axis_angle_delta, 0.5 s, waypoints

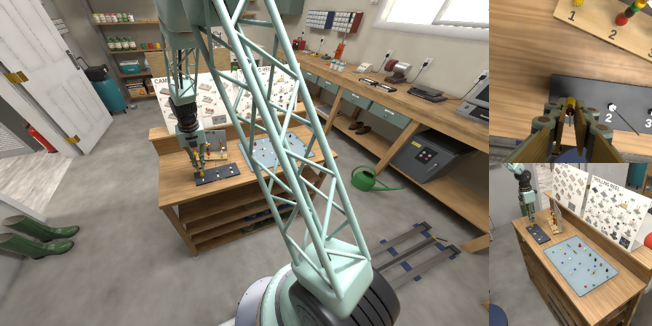R 725 197 954, -1 0 -100, 0 -100 0, 13. Camera 56 182 1583, 67 -25 -70, -34 -94 0

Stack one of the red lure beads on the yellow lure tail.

position: -0.1 0.0 -2.1; rotation: -0.34 -0.94 0.00 0.5; gripper: 2.8
